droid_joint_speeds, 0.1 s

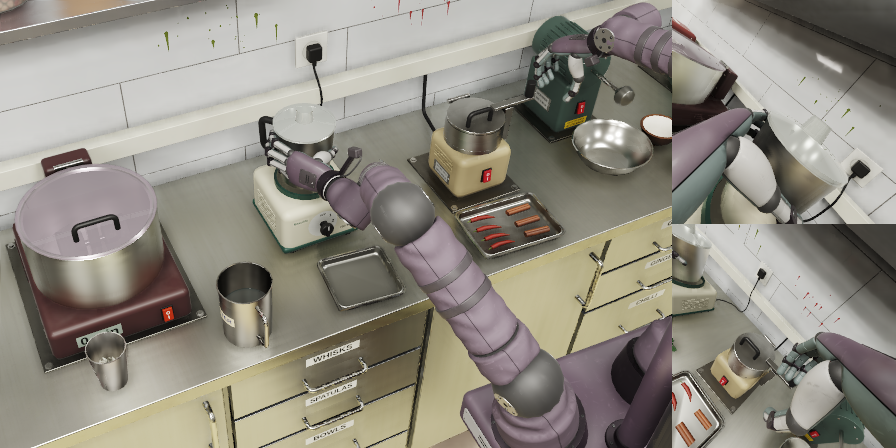R joints 14 13 26 92 -23 39 -4, 655 -240 329, 9 3 -100, 94 33 9, 49, tips 15 10 140, 21 74 141, 4 74 141, -12 74 136, -27 77 121. L joints 17 32 18 104 16 -47 37, 786 288 244, 89 -41 -20, -43 -89 -13, 114, tips 0 17 138, 21 -119 135, 2 -114 137, -18 -111 132, -31 -101 121. Torso joints 529. Camera -547 835 1399, 65 -30 -70, -40 -92 3

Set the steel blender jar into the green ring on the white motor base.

[0.00, 0.00, 0.00, 0.00, 0.00, 0.00, 0.00, 0.57, 0.000, 0.000, 0.000, 0.000, 0.000, 0.000, 0.000, 0.000, 0.000, 0.000, 0.000, 0.000, 0.000, 0.000, 0.000, 0.03, 0.09, -0.01, 0.01, -0.10, -0.09, 0.05, 0.10, 0.000, 0.000, 0.000, 0.000, 0.000, 0.000, 0.000, 0.000, 0.000, 0.000, 0.000, 0.000, 0.000, 0.000, 0.000, 0.000]
